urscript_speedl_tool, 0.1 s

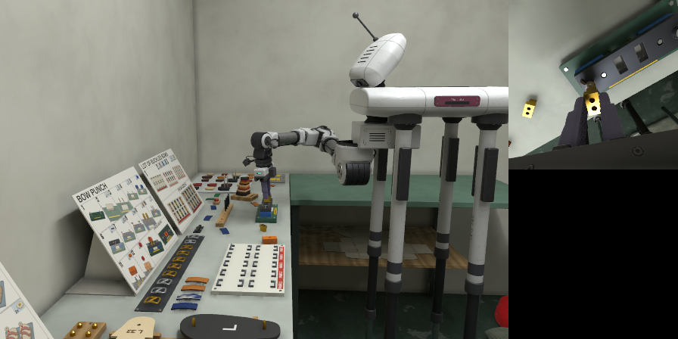R 48 408 1621, 10 99 6, 37 -10 92, 17. Base. Camera 516, 0 18 98, 100 1 0

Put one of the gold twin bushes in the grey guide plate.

speedl(in_tool([0.029, 0.144, 0.058, -0.08, 0.07, -0.78]), a=5)
rq_move(255)
set_base([0.000, 0.000, 0.00])
